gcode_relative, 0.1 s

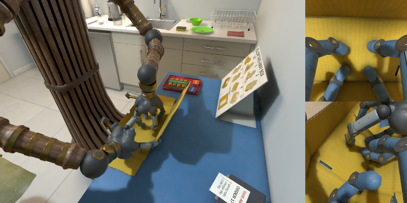R 523 -290 837, 1 90 -44, 100 -2 -1, 195, tips 0 -114 170, 45 0 179, -13 102 178, 26 0 113. L 534 -181 798, -2 2 -100, -72 69 3, 53, tips 0 41 177, 34 0 176, 0 -32 175, -35 0 176. Base. Camera 802 -721 1408, -33 71 -62, 92 39 -3

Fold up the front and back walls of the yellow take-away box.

T1 G91 G1 X0.0 Y0.0 Z0.0 A0.0 B0.0 C0.0 S181.5
T2 G91 G1 X0.0 Y0.0 Z0.0 A0.0 B0.0 C0.0 S48.5
T2 M100 (thumb) 0.0 -1.0 -1.0
T2 M100 (index) -2.0 0.0 -1.0
T2 M100 (middle) 0.0 2.0 -1.0
T2 M100 (ring) 1.9 0.0 -1.0
